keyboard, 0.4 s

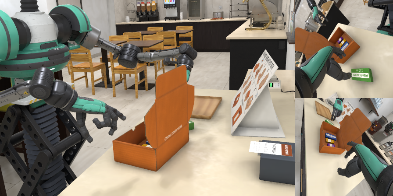R -154 342 825, 15 98 9, 86 -17 48, 73, tips 15 17 124, 25 132 108, 6 77 126, -10 40 66, -22 39 59. L 100 385 1190, 11 99 -12, 62 3 79, 63, tips 15 -8 125, 24 -86 126, 6 -86 125, -10 -40 66, -21 -39 60. Base. Camera 495, -2 28 96, 100 5 0

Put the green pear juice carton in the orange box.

R> x1 L> d16 f10 w21 k3 e16 l4
